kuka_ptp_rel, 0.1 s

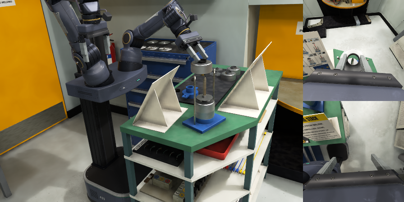R joints 11 -3 -5 90 -19 87 -16, 343 -402 1217, 0 0 -100, 0 -100 0, 110. L joints -10 60 52 69 -94 58 -124, 653 -114 1154, 70 -22 -68, -30 -95 0, 40. Torso joints 588. Base. Camera 1067 -1106 1453, -52 75 -42, 84 54 -7

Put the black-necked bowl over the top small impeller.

L: PTP_REL {A1 -0.05, A2 1.65, A3 -1.30, A4 -0.46, A5 -1.19, A6 -1.59, A7 0.95}
L: GRIP(30.6)
